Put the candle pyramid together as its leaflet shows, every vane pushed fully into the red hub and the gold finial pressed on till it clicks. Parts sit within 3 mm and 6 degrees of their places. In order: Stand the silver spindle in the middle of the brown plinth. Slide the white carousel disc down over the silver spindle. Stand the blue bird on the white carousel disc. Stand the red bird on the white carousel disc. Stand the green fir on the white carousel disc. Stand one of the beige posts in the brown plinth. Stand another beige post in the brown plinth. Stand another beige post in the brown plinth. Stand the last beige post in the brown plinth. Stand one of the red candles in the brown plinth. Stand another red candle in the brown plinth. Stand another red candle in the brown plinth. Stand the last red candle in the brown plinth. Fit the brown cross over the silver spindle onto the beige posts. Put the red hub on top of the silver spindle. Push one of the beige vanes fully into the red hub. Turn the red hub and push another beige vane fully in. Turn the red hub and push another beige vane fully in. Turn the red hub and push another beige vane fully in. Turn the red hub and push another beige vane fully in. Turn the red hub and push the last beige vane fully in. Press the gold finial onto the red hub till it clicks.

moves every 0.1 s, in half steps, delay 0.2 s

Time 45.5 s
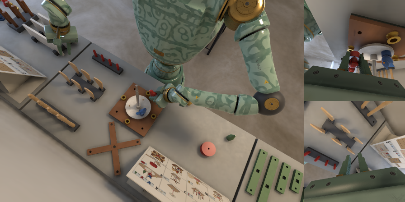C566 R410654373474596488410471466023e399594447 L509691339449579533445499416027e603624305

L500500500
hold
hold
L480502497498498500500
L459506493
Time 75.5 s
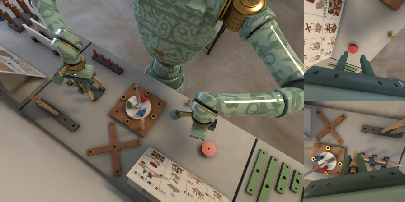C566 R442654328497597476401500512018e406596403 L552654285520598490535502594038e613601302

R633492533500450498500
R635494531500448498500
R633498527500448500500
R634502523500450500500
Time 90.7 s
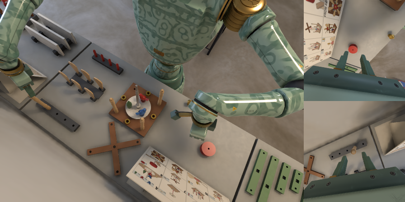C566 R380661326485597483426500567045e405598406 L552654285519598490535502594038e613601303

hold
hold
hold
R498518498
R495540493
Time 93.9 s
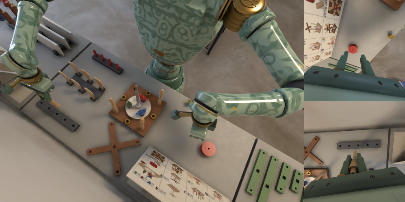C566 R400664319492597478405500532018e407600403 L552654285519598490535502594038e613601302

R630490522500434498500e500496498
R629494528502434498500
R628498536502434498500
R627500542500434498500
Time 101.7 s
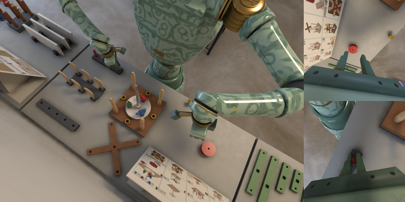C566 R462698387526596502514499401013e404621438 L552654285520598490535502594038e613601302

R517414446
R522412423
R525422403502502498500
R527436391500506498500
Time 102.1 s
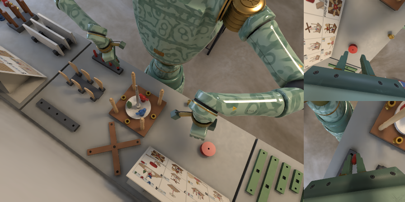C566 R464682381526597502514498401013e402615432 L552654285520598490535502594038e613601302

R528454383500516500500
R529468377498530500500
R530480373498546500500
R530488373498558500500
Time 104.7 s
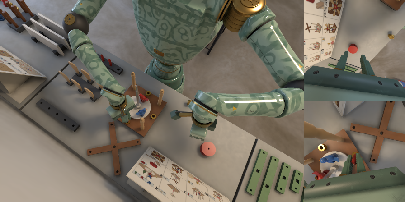C566 R481689307517596479421501439013e434619378 L552654285519598490535502594038e613601302

R500514502
R500514502
R500512502
hold
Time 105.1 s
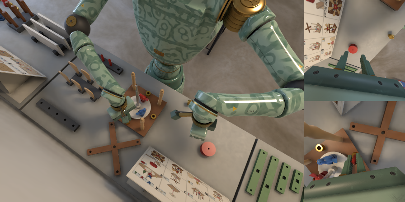C566 R481692307517596479421501439013e434621378 L552654285519598490535502594038e613601302

hold
R500502500500500502511 L483496520501502504500
R500500502 L464490539503502507500
R497484504500500500500 L444484562505502509500
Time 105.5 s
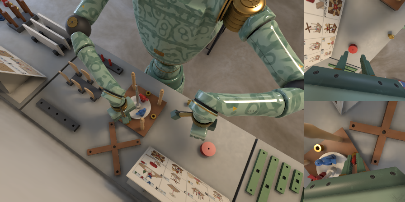C566 R481694307517596479421500439013e435622378 L552654285519598490535502594038e613601302

R493462507 L427482580506504513500e454504483
R488438512 L417480592508506515500
R486420514 L414482596510506516503
R473406502e467440505 L412484596510504516500
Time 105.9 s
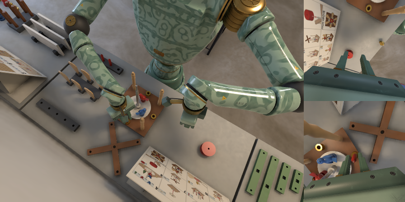C566 R480690307517596479421500439024e433620378 L541651297512599493537502593038e606601300

R459398490 L412486596509504518500
R440402495 L412490596509504518500
R426414509 L412494598511506518500e407520498
R412434531 L410498599511506518500e404530505
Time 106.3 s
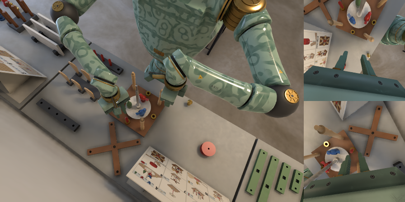C566 R476674308516596478421500439024e426608380 L524648315502600498540501592041e590601296

R405454550502496500500 L410502597509504518500e403532511
R407472566500492500500 L412510596509504518500e404536521
R409484577500486502500 L414516596509506518500e406544530
R412492583499478504500 L414524596509506518500e413554539
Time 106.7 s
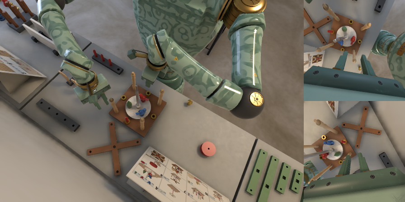C566 R456657314516596479422500438024e415600390 L503648338489599505544500590041e569606296

R416498586499474504500 L414532594509504518500e422564546
R421500591499470504500 L419540589509504518500
R425502593499470504500 L426544582509504518500
R436500583499474504500 L441542566508504515500
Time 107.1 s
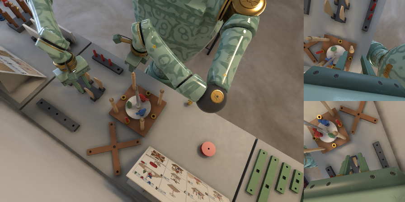C566 R440654328517596479430497429024e404599410 L487652356480597511547499588041e549616304

R450502575501476504500 L453540551506502513500
R459502568501478504500 L452548551506502515500e484564552
R461502569500480502500 L444560560508504515500e486572565
R461500583500478502500 L439574565508504515500
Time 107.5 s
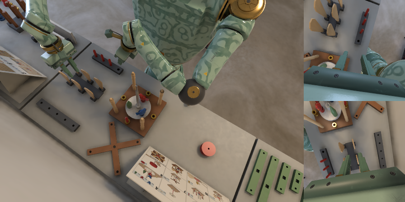C566 R424654348518597482447494415024e399599429 L472662372470593518550499587041e540628315

R463498593499474504500 L439580563507504517500
R474498577499478504500 L450574551506504515500
R484498552500486502500 L464560535504502511500
R492498525 L479536517
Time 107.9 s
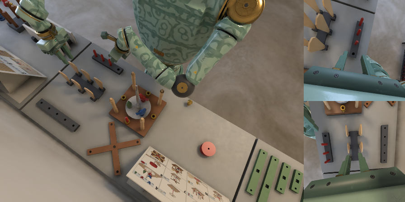C566 R415655366518597484463492408024e399598447 L459677385461589524552500585041e537642330

R499500508 L493516505
L498506500
hold
hold
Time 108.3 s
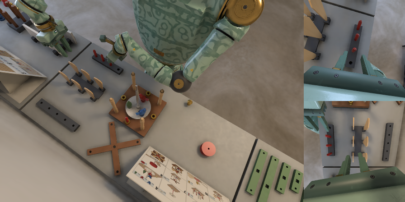C566 R413654373519597485469491405024e400597453 L454686390457586527553500585041e537647336

hold
hold
L491520507
L482540513498500500500
L475550516
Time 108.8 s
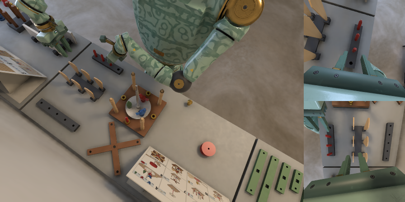C566 R413655373519597485469492405024e400597453 L453687390457586526553501585041e537647336

L475552516
L480542513
L487528508
L493516503
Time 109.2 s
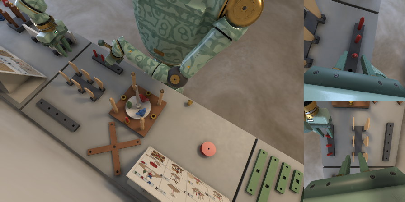C566 R413655373519597485469492405024e400597453 L448698394458587526553501585041e534649342

hold
hold
L500498500500500500460
hold
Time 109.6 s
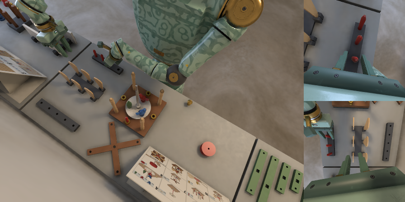C566 R413655373519597485469492405024e400597453 L447701394457587526553501585041e533649345

hold
hold
hold
hold
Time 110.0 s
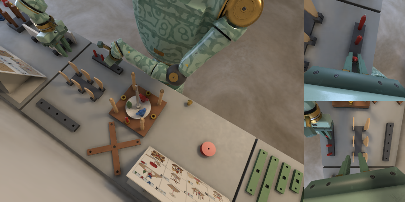C566 R413655373519597485469492405024e400597453 L447701394457587526553501585013e533649345

L502480500
L502458500
L505440497
L510426489
L517406480
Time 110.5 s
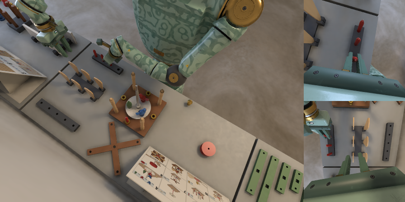C566 R413655373519597485469492405024e400597453 L447696394457587526553501585013e533648344

L525394471
L532390463
L535392457
L540396452
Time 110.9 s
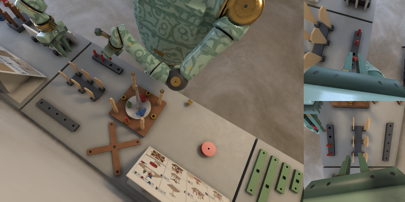C566 R413655373519597485469492405024e400597453 L451674389457586526553501585013e532643336

L545402444
L552410437
L558418430
L563428423
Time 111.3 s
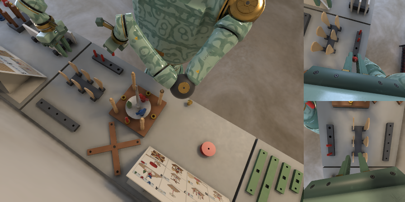C566 R413655373519597485469492405024e400597453 L458654380457586526553501585013e534632322

L565438419e568458440
L568450414e581470446
L573462408e595476452
L575476407e605484462
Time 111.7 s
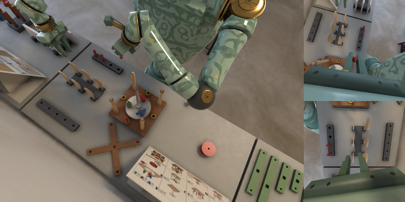C566 R413655372519597485469492405024e400597453 L473637362456586526553501585013e546621308

L576488405e612494473
L576504405e616504486
L575520407e616512498
L571540410e610524511
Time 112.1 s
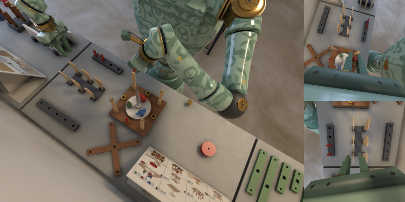C566 R413655373519597485469491405024e400597453 L489632342456586526553501585013e568618300

L566560417e600534524
L553582431
L541600448500500500500
L530612462
